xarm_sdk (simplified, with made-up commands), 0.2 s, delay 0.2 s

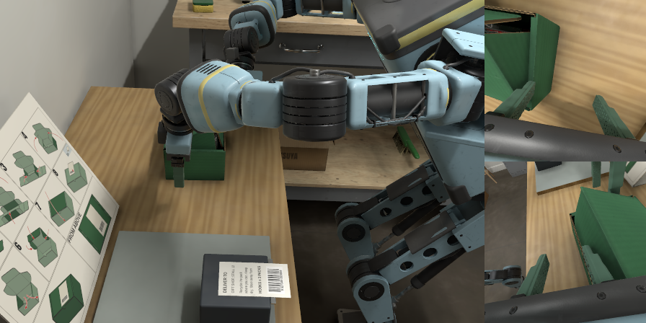R 476 -1 827, 2 76 -65, 100 -3 0, 53. L 594 160 797, 2 -28 -96, 1 96 -28, 91. Base. Camera 496 1166 1450, -3 -84 -54, -100 0 5
right.set_servo_cartesian([476.4, -0.6, 826.6, 179.7, -49.6, 88.5])
right.set_gripper_position(410)
left.set_servo_cartesian([594.3, 160.4, 796.9, -163.7, 1.1, 179.8])
left.set_gripper_position(702)
base.move(0.0, 0.0, 0.0)

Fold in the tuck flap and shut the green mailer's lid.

right.set_servo_cartesian([477.8, 0.0, 819.7, 180.5, -49.9, 88.4])
right.set_gripper_position(411)
left.set_servo_cartesian([593.1, 162.6, 782.4, -166.4, 0.4, 179.5])
left.set_gripper_position(695)
